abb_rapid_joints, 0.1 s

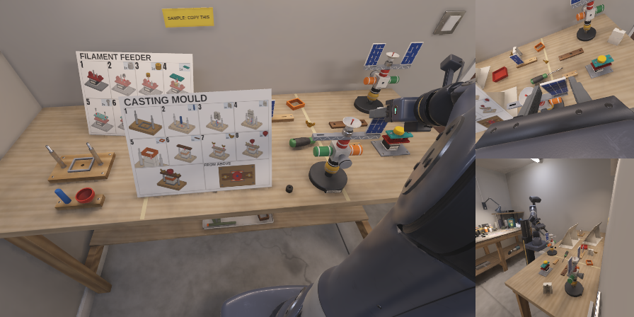R joints 48 8 93 46 50 113, 459 -264 1166, 76 -3 -65, -4 -100 0, 57. Torso joints 484. Base. Head -5 47. Camera 20 146 1510, 68 -6 -73, -9 -100 0
MoveAbsJ [48.3,7.8,93.2,45.5,49.9,113.2], vmax, fine, tool0;
g_MoveTo 56.8;
Set_torso [484.5];
Set_base [0.0,0.0,0.0];
Set_head [-5.0,47.0];

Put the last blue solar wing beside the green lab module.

MoveAbsJ [51.6,4.3,92.8,44.6,55.0,113.8], vmax, fine, tool0;
Set_head [-4.9,47.0];
